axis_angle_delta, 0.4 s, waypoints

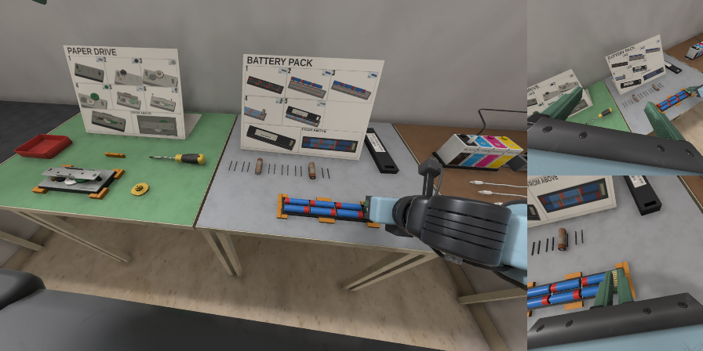R 473 -232 56, 65 0 -76, 1 -100 1, 9. L 396 241 452, 83 -27 -50, -48 -79 -38, 110. Base. Camera 210 9 430, 65 8 -75, 12 -99 0

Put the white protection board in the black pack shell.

right position: 0.1 -0.1 -0.4; rotation: 0.20 0.76 0.61 0.2; gripper: 0.7
left position: 0.0 0.0 0.0
base: 0.0 0.0 0.0
